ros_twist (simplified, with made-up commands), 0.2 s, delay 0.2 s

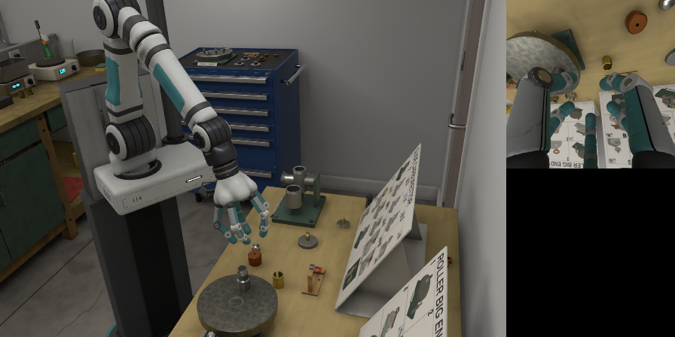R 532 98 177, 37 10 -92, 47 84 28, 59, tips 0 -44 147, 33 -10 147, 20 28 147, -20 28 147, -33 -10 147. Base. Camera 1330 -375 831, -75 47 -46, 55 83 -7

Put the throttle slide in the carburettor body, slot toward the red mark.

twist: {linear: {x: 0.033, y: 0.032, z: -0.145}, angular: {x: -0.32, y: 0.92, z: 0.10}}
gripper: {position: 0.037}
thumb: {thumb_x: 0.000, thumb_y: 0.014, thumb_z: -0.008}
index: {index_x: -0.048, index_y: 0.012, index_z: -0.018}
middle: {middle_x: -0.030, middle_y: -0.039, middle_z: -0.018}
ring: {ring_x: 0.030, ring_y: -0.039, ring_z: -0.018}
little: {little_x: 0.048, little_y: 0.012, little_z: -0.018}
cmd_vel: {linear: {x: 0.000, y: 0.000}, angular: {z: 0.00}}
